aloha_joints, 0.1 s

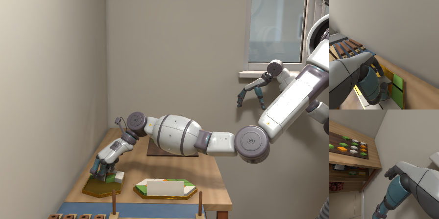R joints 15 26 6 133 25 -98 13, 528 -315 1003, 0 -1 -100, 100 0 0, 119, tips 21 -14 152, 30 130 154, 6 130 155. L joints 36 33 -3 70 -5 -76 95, 752 675 844, 37 2 -93, 7 -100 1, 13, tips 24 -34 134, 26 -80 135, 9 -55 80. Torso joints 553. Base. Camera -196 1636 1384, 55 -81 -20, -83 -56 1
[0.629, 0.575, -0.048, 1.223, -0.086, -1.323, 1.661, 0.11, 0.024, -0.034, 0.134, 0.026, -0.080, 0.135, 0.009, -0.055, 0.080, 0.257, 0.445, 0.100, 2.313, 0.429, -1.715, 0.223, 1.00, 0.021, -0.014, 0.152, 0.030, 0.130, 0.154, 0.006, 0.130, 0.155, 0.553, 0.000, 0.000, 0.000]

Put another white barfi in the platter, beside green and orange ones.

[0.622, 0.573, -0.047, 1.227, -0.088, -1.320, 1.666, 0.00, 0.024, -0.037, 0.132, 0.027, -0.076, 0.133, 0.009, -0.056, 0.080, 0.257, 0.445, 0.100, 2.313, 0.429, -1.715, 0.223, 1.00, 0.021, -0.014, 0.152, 0.030, 0.130, 0.154, 0.006, 0.130, 0.155, 0.553, 0.000, 0.000, 0.000]
